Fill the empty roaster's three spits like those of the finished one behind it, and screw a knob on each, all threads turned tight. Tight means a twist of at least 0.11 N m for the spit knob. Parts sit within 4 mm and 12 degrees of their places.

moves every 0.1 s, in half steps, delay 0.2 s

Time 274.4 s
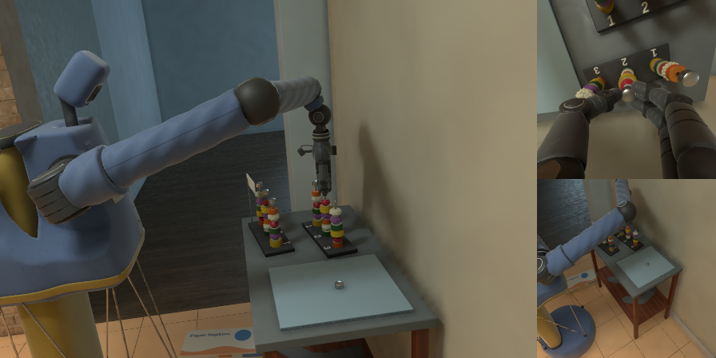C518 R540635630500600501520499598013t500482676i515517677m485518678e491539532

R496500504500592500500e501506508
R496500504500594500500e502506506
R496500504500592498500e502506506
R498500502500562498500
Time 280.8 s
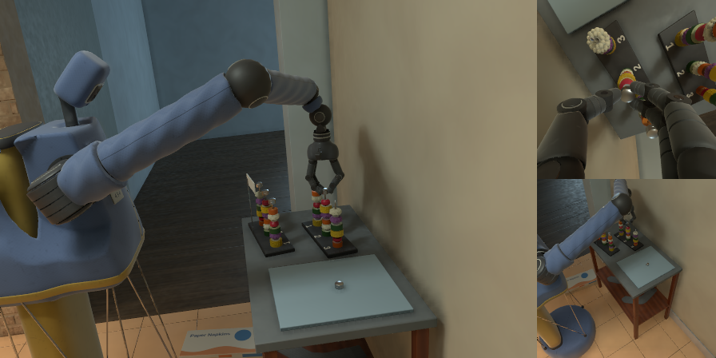C518 R540636630500600500411500545012t500481675i515514677m485516677e486527536

R496500500498598500500
R496500500498596500500e510528503
R496500500500594498500
R494500500500594498500
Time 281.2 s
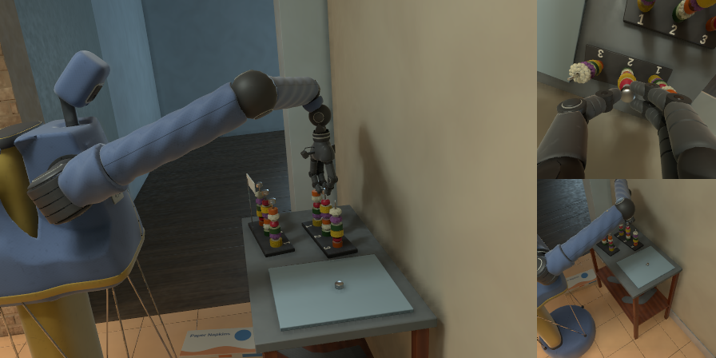C518 R540636630500600500465500594012t500481675i515514677m485516678e489535534

R496500500500594500500e508520505
R496500500500594500500e503508508
R494500502498594500500e501506510
R494500502498594500500e500504506
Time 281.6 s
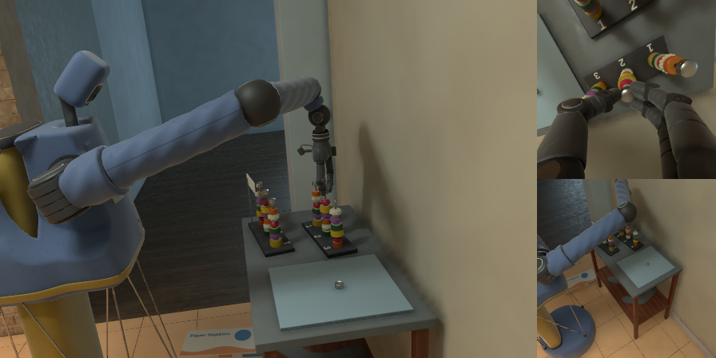C518 R540636630500600501537499593012t500481675i515515677m485517678e491539532

R496500502500594498500e502504506
R496500502500592498500m500485495e502504506
R496500500500562500500
R498500498500524500500t500513495i500493497m500482493
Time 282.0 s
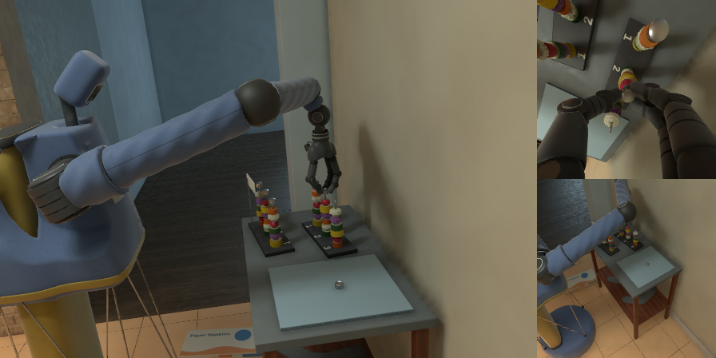C518 R539636631500600500589500546012t500481675i515514676m485517678e491539533

R498500496
hold
Rt500511496i500495498m500483494
R498500496498502500500t500505498i500498499m500493498e497494508
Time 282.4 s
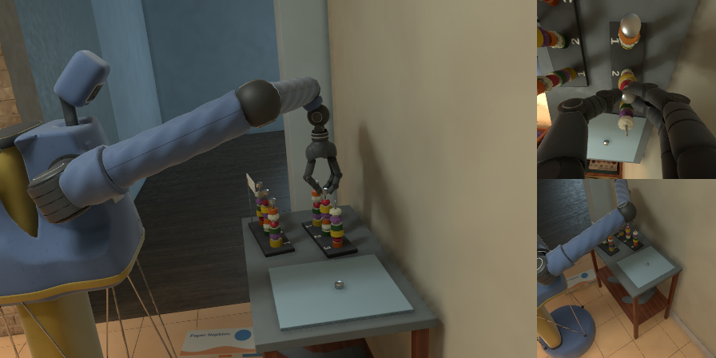C518 R539636631501600500598499520011t500482675i515512676m485519679e491540533

R498498496498504500500t500499500i500501500m500501500e495488510
R498498496500502500500t500498500i500502500m500502500e494486506
R498496496500498500500t500497500i500503500m500502500e494484506
R496482494t500496500i500504500m500503500e487468507
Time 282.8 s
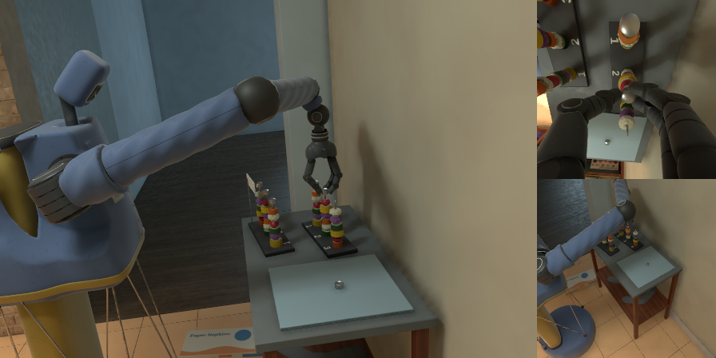C518 R539636631500600500598500518014t500481675i515513676m485521679e490538534

R495462492t500490501i500514501m500509500e479450507
R493458483500494500500t500492501i500515501m500508499e476444498
R490466477500488500500i500512501m500505499e477448490
R488480465500480500500t500498501i500504501e473446480
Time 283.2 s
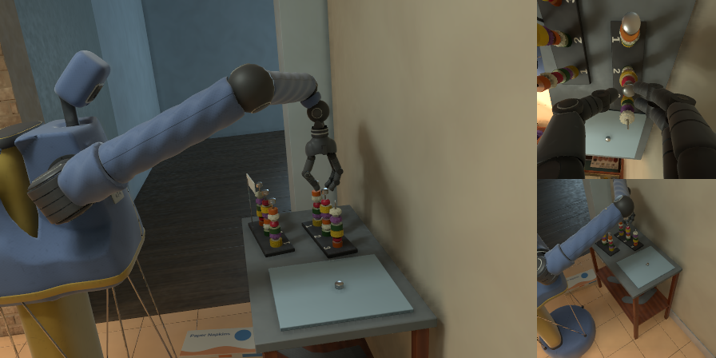C518 R539631629500600500598500520029t500473676i515522677m485527679e487530534

R489490453500470500500e474450468
R486494437500466502500t500499500e481466449
R483498425500464502500e488480435
R483500421500464500500e489486429
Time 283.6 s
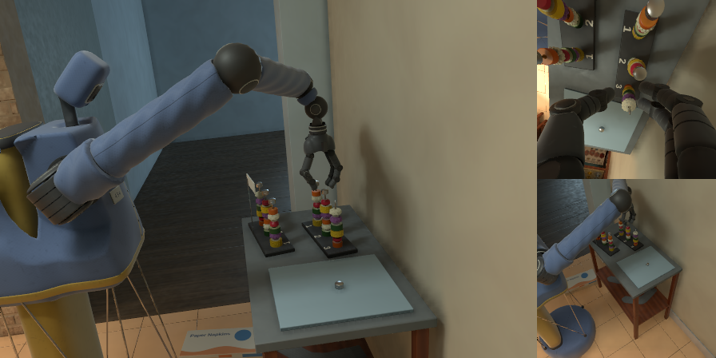C518 R537627620501600500593500537038t500470677i515530678m485530678e481517528

R485502421500464500500e487488431
R487508421500464502500e488494435
R489514421498466502500e495508431
R491518427498466500500e498516436
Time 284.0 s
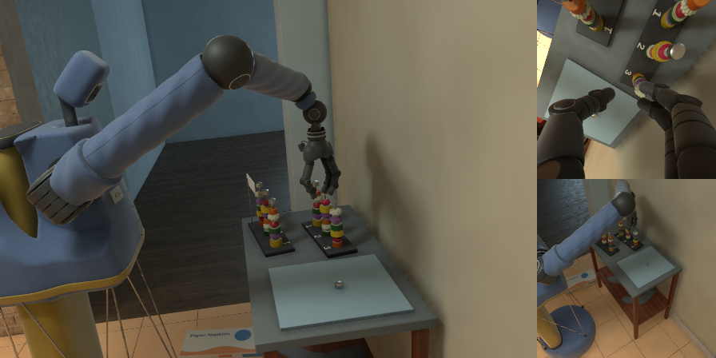C518 R534628602501600500579499562038t500469676i515530678m485530678e477512512

R494522435500466500500e496512448
R498524440500466502500
R500528440498466502500
R504532440498464500500
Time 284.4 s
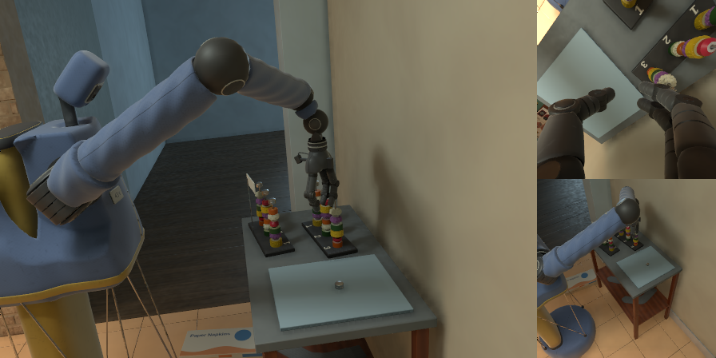C518 R533633585500600501560499580038t500469676i515530678m485530678e475513497

R504538438500464500500
R504542436500464500500e503534452
R506544436498464500500e508544448
R509544434498464500500e503536454
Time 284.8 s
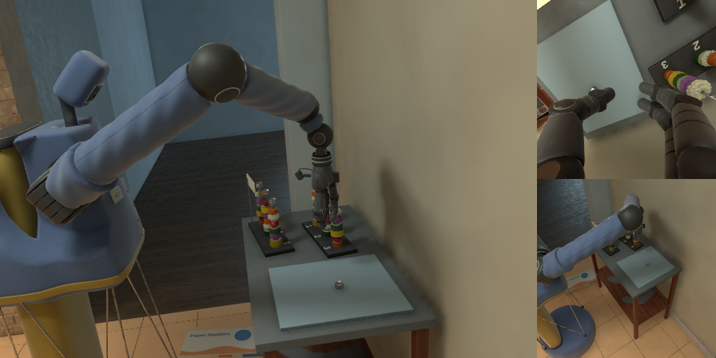C518 R534642571500600500535500594038t500469676i515530678m485530678e474515487

R506542436500466500500e501536454
R504542436500464500500e502550446
R506542436500464500500e499546450
R506542438498466500500e499536460
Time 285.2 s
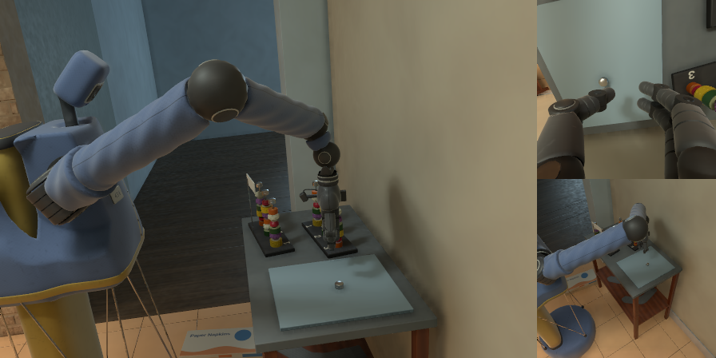C518 R536652556500600500508500600038t500469676i515529678m485530678e474523476

R506538444498468500500e501546458
R505528456498476500500e501544462
R502518470500484500500
R501506488500492498500
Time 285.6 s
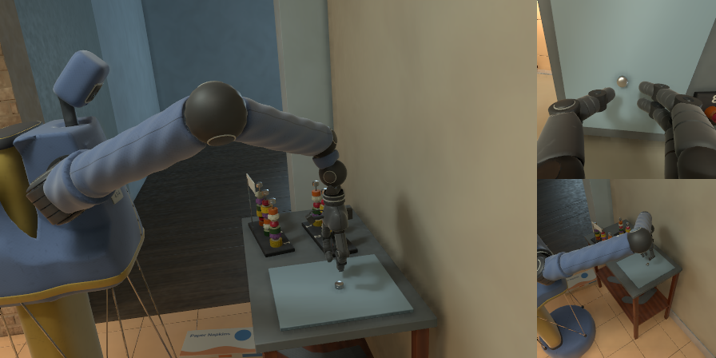C518 R538662543499600500483500598038t500469676i515529678m485530678e473532465

R498500498
hold
hold
hold
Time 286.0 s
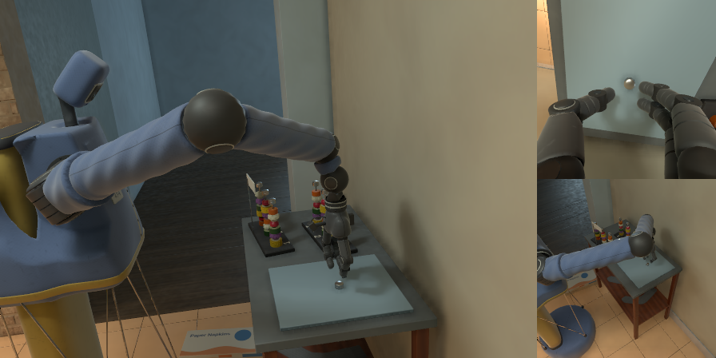C518 R539663540500600500477500597038t500469676i515529678m485530678e472535462

R498518502
R498538502
R498548502
R498546502t500504500i500495500m500496500e516542501
R498536502t500511500i500488500m500488500e512536499
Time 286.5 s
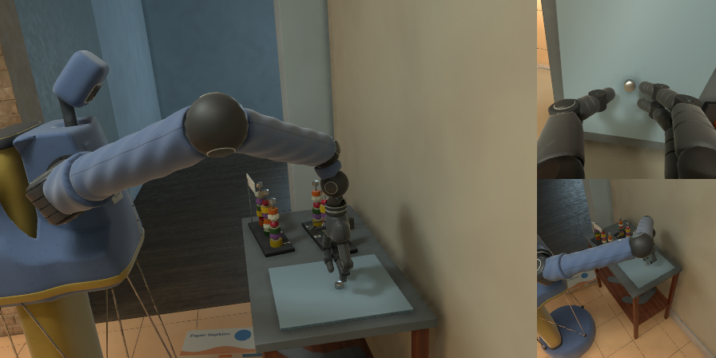C518 R539668540500600500478500597038t500469676i515529678m485530678e474538462

R498522500t500511500m500488500e508526499
R498510502t500502499i500497499m500498499e506516500
Rt500505498i500495498m500496498e504510500
Rt500510496i500492497m500493497
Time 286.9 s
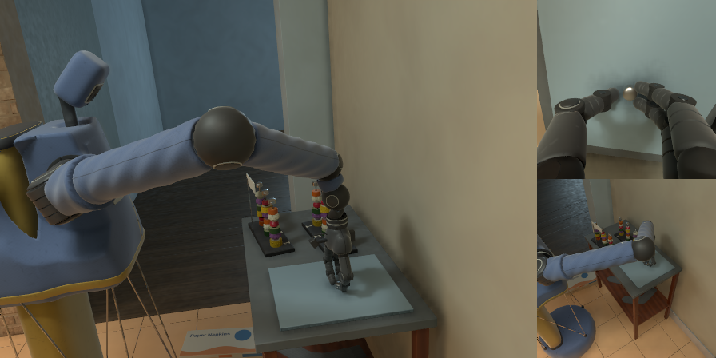C518 R539677540500600500478500597020t500478676i515521678m485521678e476544462

Rt500513496i500490497m500490497
Rm500492498
Ri500491497
hold
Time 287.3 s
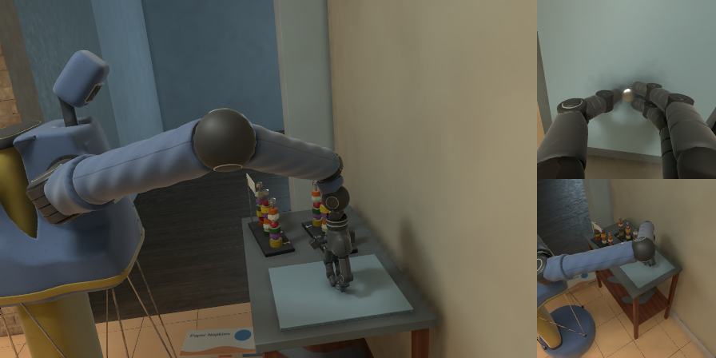C518 R539677540500600500478500597013t500482675i515517677m485518676e476545462

hold
R498474502
R498450506
R499438514
R498440522498496500500
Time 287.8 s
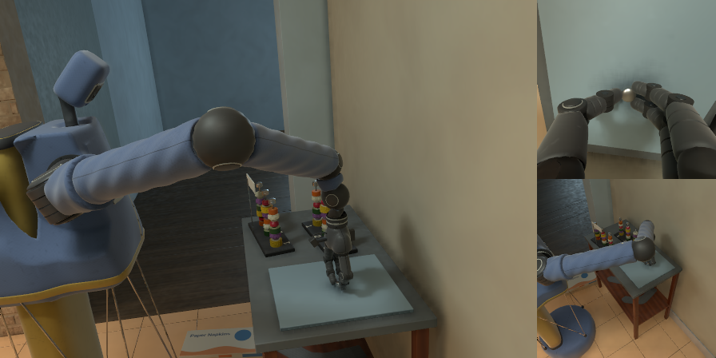C518 R539674540500600500478500597013t500482675i515517677m485518677e476544461

R500454524498486500500
R502468524500476502500e504478524
R502472532500470502500e506478530
R503468540500466500500e508478537
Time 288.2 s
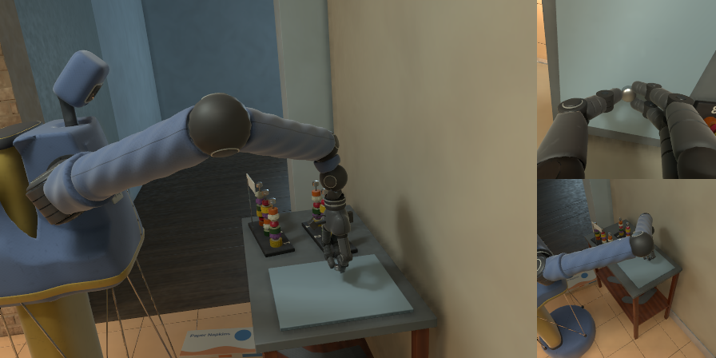C518 R539663544500600500470500596013t500482675i515517677m485518677e475538463

R503462548500464500500
R502460552500464500500
R502460552500464500500
R505460550500464500500
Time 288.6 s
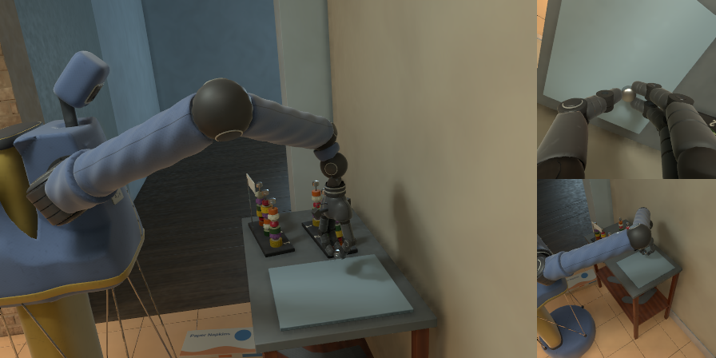C518 R540656554500600500446500584013t500482675i515517677m485518677e476532471

R505460550500464500500
R504460552500464500500e507472551
R504460552500464500500e504470552
R504460552500466500500
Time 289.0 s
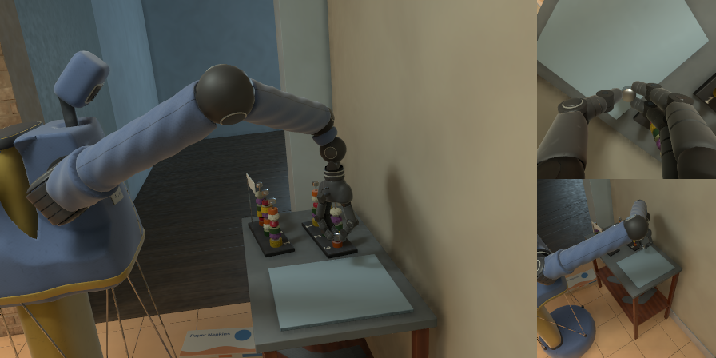C518 R541648565500600500425500566013t500482675i515517677m485518677e477526481

R502462552500464500500
R502460552500464498500
R504460552500464498500
R502460552500464500500
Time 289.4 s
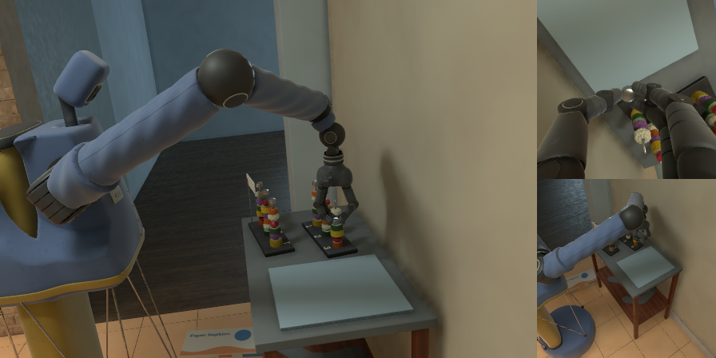C518 R543640576500600500409500542013t500482675i515517677m485518677e477519492

R505462550500464500500
R503466546500466500500e496478552
R503472540500470500500
R501480538500472500500
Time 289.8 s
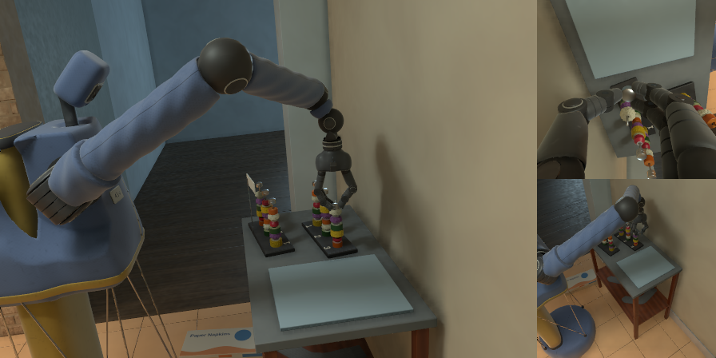C518 R544632587500600500401500516013t500482675i515517677m485518677e476513502

R503484548500472500500
R504488560500468500500
R506492561500468498500
R503498548500472498500
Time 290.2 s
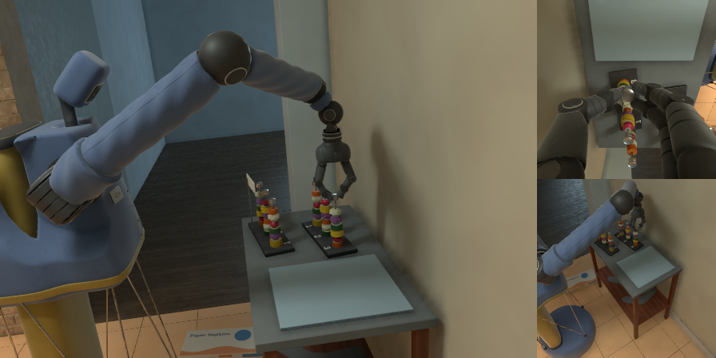C518 R545628597500600500400500493013t500482675i515517677m485518677e475509513

R500506530500482500500
R499512514
R500508506
R498502504
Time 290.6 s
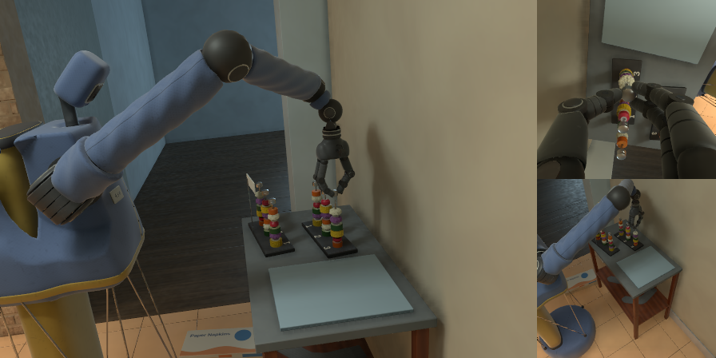C518 R546629606500600500403500475013t500482675i515517677m485518677e476509523

hold
hold
R498496502
hold
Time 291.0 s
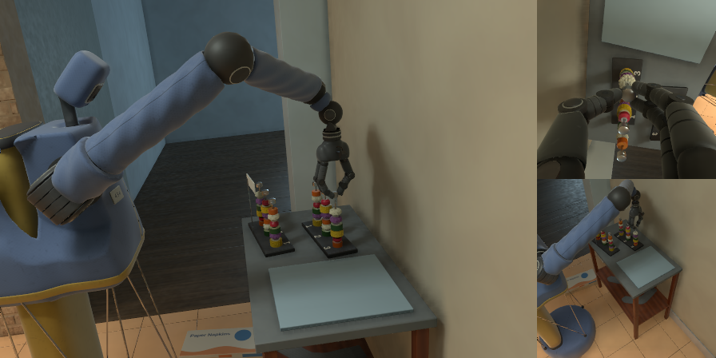C518 R546630606500600500403500475013t500482675i515517677m485518677e477510523

hold
R498506504
R500516504e507510511
R500516504
R498510504
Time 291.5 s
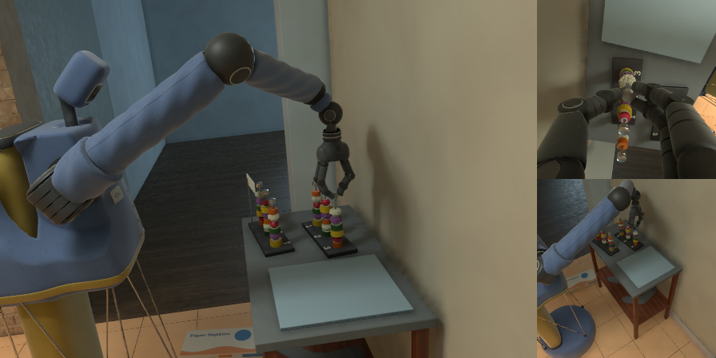C518 R546632607500600500403500475013t500482675i515517677m485518677e477511523

R496508502
R496506500
R498502502
hold
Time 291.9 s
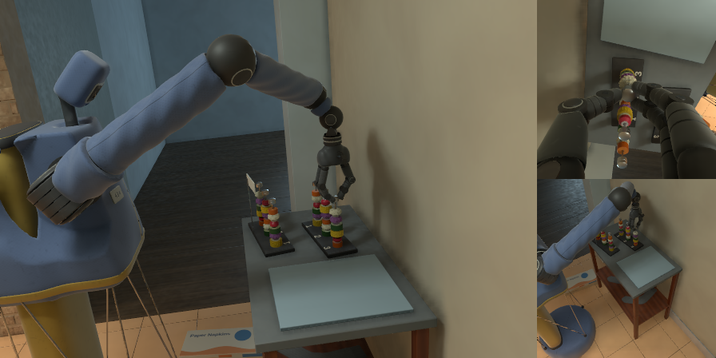C518 R546635607500600500403500475013t500482675i515517677m485517677e478512524

hold
R496500502500540498500
R496500500500582498500
R496500500500596500500
R496500500500598500500e521538489
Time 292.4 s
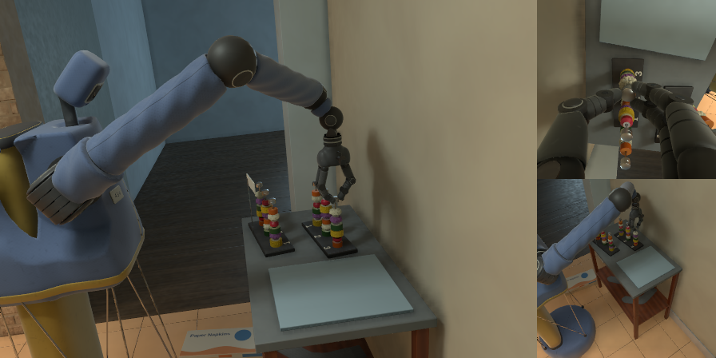C518 R546635607500600500401500488013t500481675i515517677m485516676e479513523

R496500500500598500500
R494500500500598500500
R494500502500598500500e517536491
R494500502500598500500
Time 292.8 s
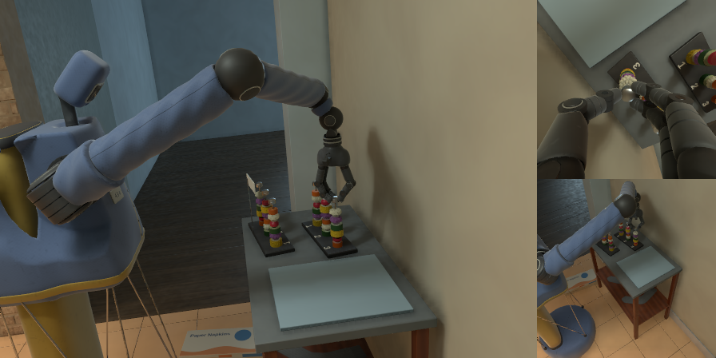C518 R546635606500600500418500558013t500481676i515517677m485516676e483521518

R492500501500598500500
R492500501500598500500e515534493
R492500501500596500500e512528497
R492500503500598500500
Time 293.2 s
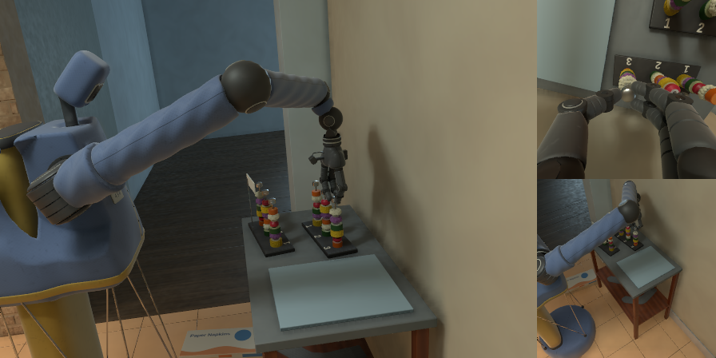C518 R546635606500600501479499598013t500481676i515516677m485516677e486528515

R492500503500598500500
R492500503500596500500
R492500503500592500500e510522505
R494500506500588500500e499494512
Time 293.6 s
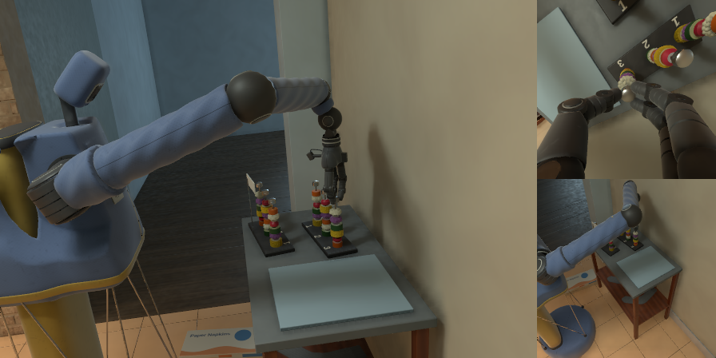C518 R545635606500600501551499586013t500482675i515516677m485517677e488534513

R494500506500588500500
R494500506500592500500e508520505
R496496504500568500500m500491497
R496492504500528500500e499494508
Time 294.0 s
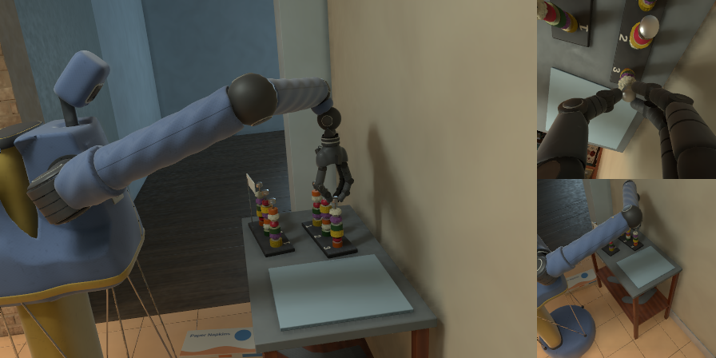C518 R545635606500600500594500534013t500483675i515517677m485518677e488535513

R496490504500506500500e495486508
hold
hold
hold
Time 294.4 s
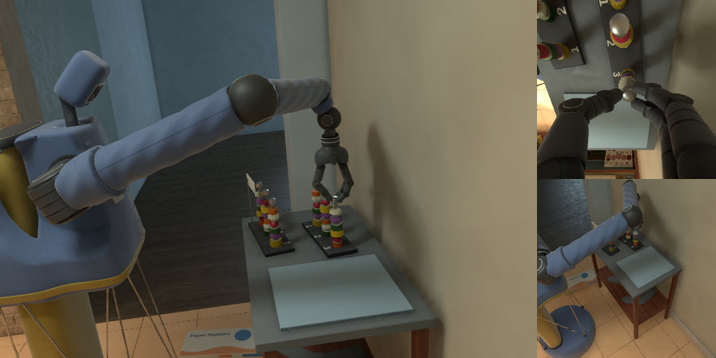C518 R545635606500600500600500504013t500483675i515517677m485518677e488534513

R496492502500504500500t500506498i500494498m500494498e500496506
Rt500501500i500499500m500498500e497490508
R498498502t500499500i500501500m500501500
R500504500500490500500t500497500i500502500m500502500
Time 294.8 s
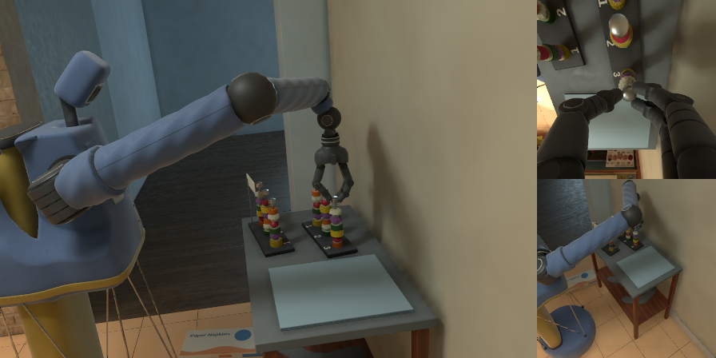C518 R545634606500600500600500503013t500483675i515518677m485519678e488533514

R500504500500456500500t500496500i500503500m500503500
R500502500500420500500t500496500i500504500m500504500e493482510
R498500500500406500500
R498496500498404500500t500498500i500502500m500501500
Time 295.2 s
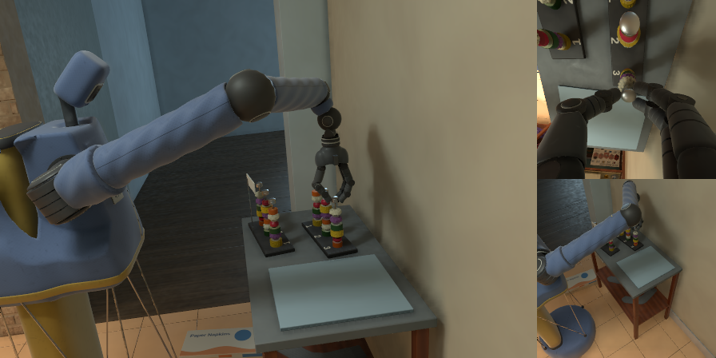C518 R545635606500600500597500526020t500479676i515521678m485522678e487532514

R498496500498402500500t500497500i500502500m500501500e491476515
R500496500500402502500t500497501i500502500e487470515
R500496500500404502500
R500496502500404500500e489474517
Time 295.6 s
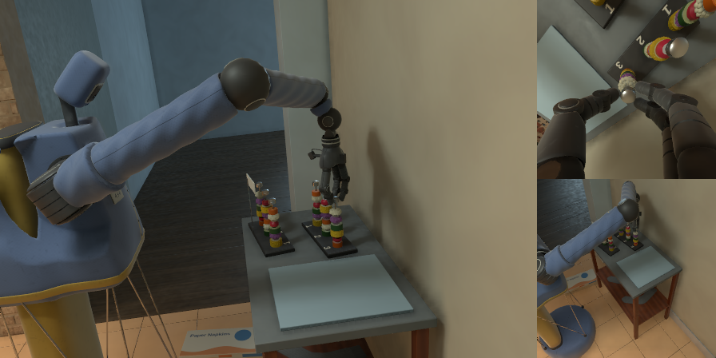C518 R545635606500600500553500585026t500476676i515523678m485524678e485525516

R500496502500402500500t500499500
R500496502500400500500e487472521
R500498502500400500500
R500496502500400500500e484472525
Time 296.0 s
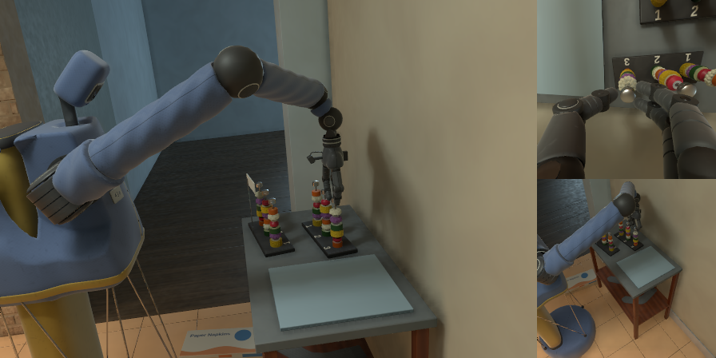C518 R546635606500600500480500598028t500474676i515524678m485524678e481518519

R500496504500398500500
R500496504500398500500
R500498502500400500500e482470533
R500496504500396500500
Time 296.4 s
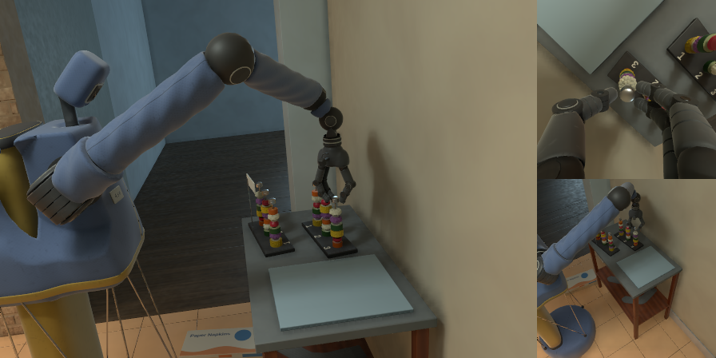C518 R546635606500600500417500555029t500474676i515524678m485524678e477511524

R496496506500394500500
R496496504500394500500
R498496504500394500500e475472540
R498496504500394500500
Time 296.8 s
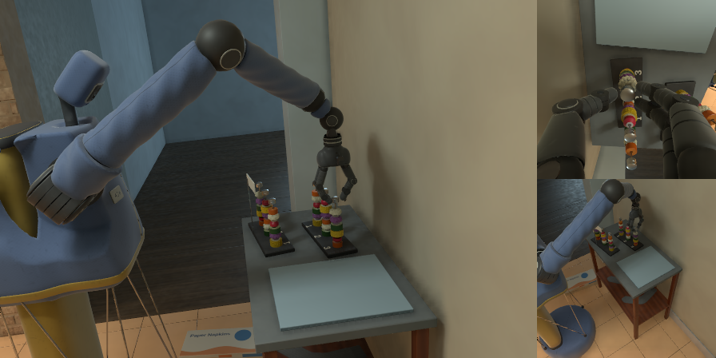C518 R546635607499600500402499478029t500474676i515524678m485524678e472503531

R496496504500394498500
R496496502500398498500
R496496502500404500500e495496518
R496498502498406500500e506508504
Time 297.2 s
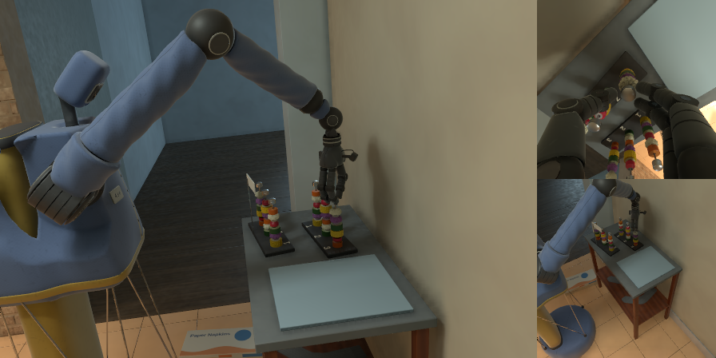C518 R546635607500600500449500414029t500474676i515524678m485524678e466496539

R498500502500408500500e508508501
R496498502500408502500e506506500
R494496502500408500500e506506500
R494498502500406500500t500504500i500497500m500496500e506508500
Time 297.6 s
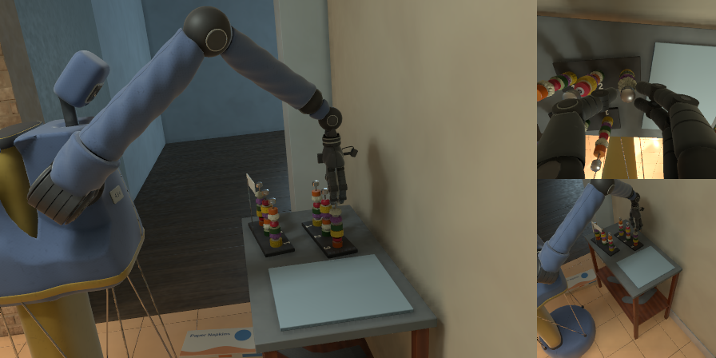C518 R546635607500600500519500402029t500474676i515524678m485524678e464494541

R496496502498406500500i500496500e506508502
R498496500498408500500t500504500m500495500e506508502
R498498500500438500500t500504500i500496500m500495500
R498498502500474500500t500504500i500496500m500495500
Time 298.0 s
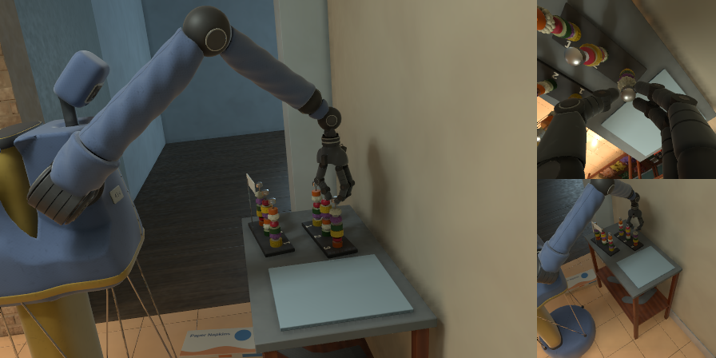C518 R545635607500600500579500439022t500477676i515522678m485521678e464494541

Rt500501500i500496500m500495500
R498498502500502500500t500499500i500496500m500501500
R498498502500532500500t500502499i500499500m500498499
R498498504500574500500t500507498i500498499m500495498e535536464
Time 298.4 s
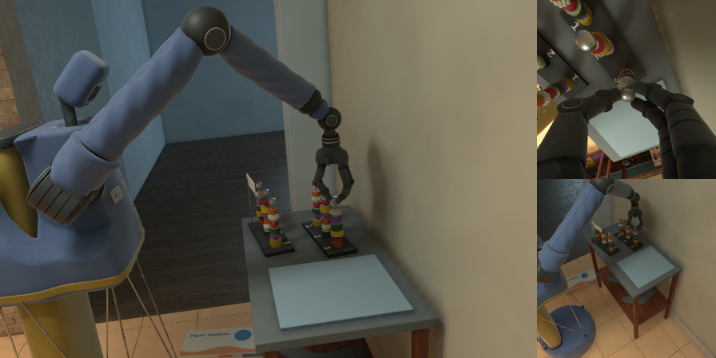C518 R545635607500600500590500456017t500479677i515518678m485518679e463493541

R498498504500598500500t500510497i500495498m500492497
R498500500500606500500t500509497i500494498m500490497
R498500502500606498500t500509496i500493497m500490496
R498498502500606500500t500510496
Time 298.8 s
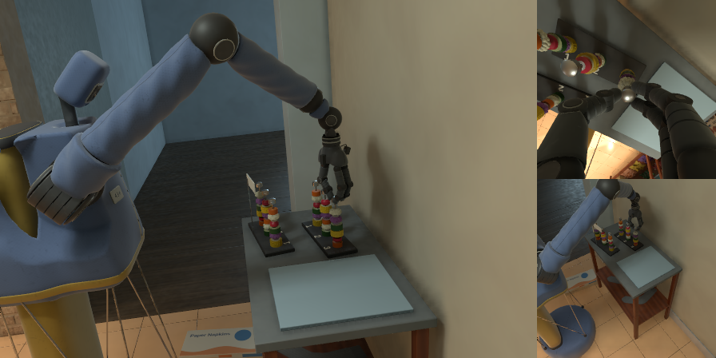C518 R545635607500600500551500414014t500481676i515517678m485518678e468498535

R498498502500606500500
R498500502500604500500
R498498502500602500500
R498498502500600500500
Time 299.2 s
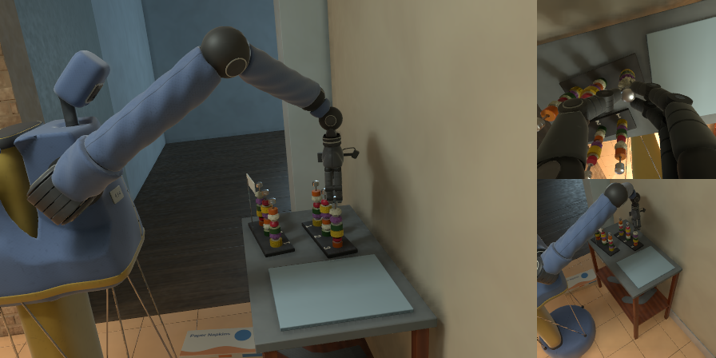C518 R546635607500600500472500404013t500481676i515516677m485518678e475507527

R496500502500602500500e523540486
R496500502500602500500
R496500502498602500500
R496498500498598500500
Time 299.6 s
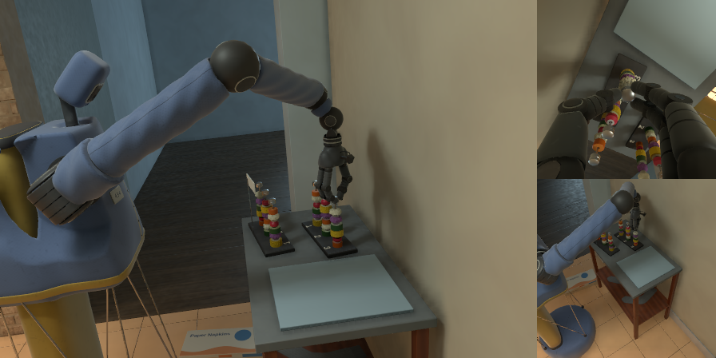C518 R546635607500600501412500452013t500481676i515516677m485517678e480515522

R496500502500596500500e519536489
R496500502500596498500
R496498502500598498500
R494500502500596500500
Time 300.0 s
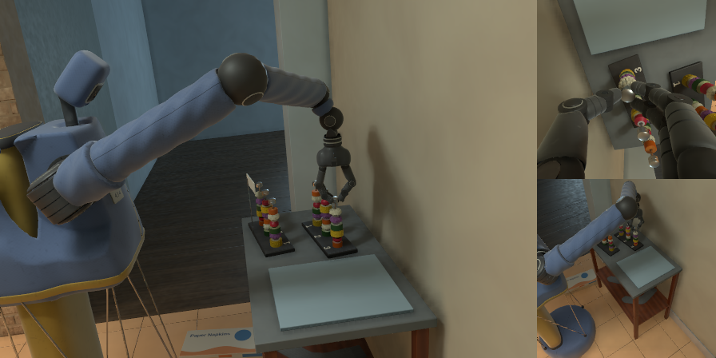C518 R546635606500600500403500526013t500481676i515516677m485517677e483522518

R494500502500598500500e514534495
R496500502500598500500
R494500502500596500500
R494500502500596500500e510528497
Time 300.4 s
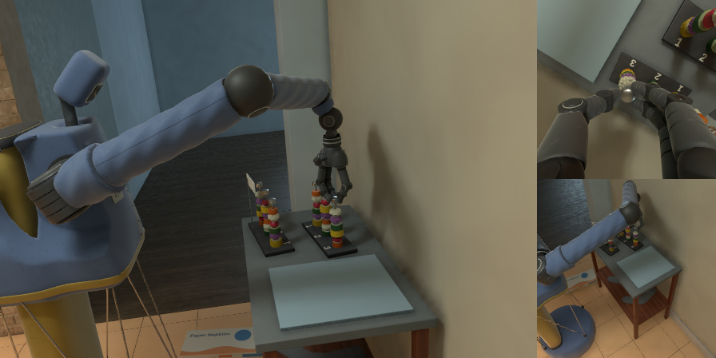C518 R546635606500600500447500585013t500481676i515516677m485517677e486529515

R496500502500594500500
R494500504500592498500
R494500504500590498500e506514500
R496500502500586500500e500498506
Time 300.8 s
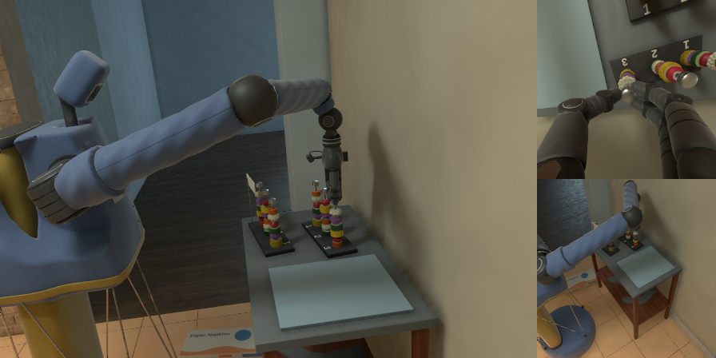C518 R546635606500600500518500598013t500481676i515516677m485517677e489535513

R496500504500586500500e497490510
R496498504500586500500
R496498504500586500500e506518500
R496500502500588498500
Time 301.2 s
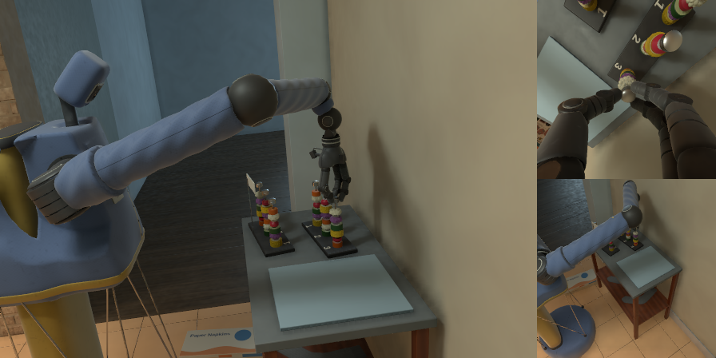C518 R545635606500600500575500566013t500481676i515516677m485518678e488535513

R496500504500588498500e508522501
R496498502500558500500
R496498502500520500500
hold
